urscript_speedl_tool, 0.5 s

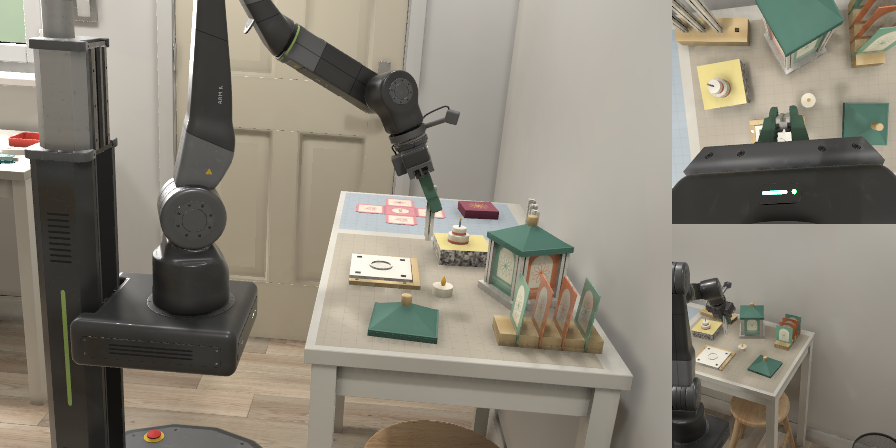R 207 359 1285, 43 90 -3, -7 0 -100, 15. Base. Camera 517, 2 30 95, 100 -6 0

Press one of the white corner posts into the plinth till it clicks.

speedl(in_tool([-0.113, 0.033, 0.075, 0.02, 0.00, 0.00]), a=5)
rq_move(255)
set_base([0.000, 0.000, 0.000])
